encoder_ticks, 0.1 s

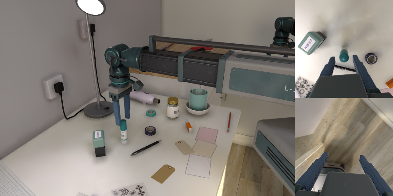R joints 0 178 165 0 -90 0, 794 -169 106, 0 0 -100, 0 -100 0, 80. L joints 52 86 107 0 -89 0, 418 641 106, 1 1 -100, 79 -62 0, 44. Torso joints 606. Camera -338 618 556, 89 -8 -44, -11 -99 -3
2048,178,165,2048,1024,2048,80,2640,86,107,2048,1032,2045,44,606

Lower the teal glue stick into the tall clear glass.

2048,178,165,2048,1024,2048,80,2639,87,107,2048,1032,2046,20,606
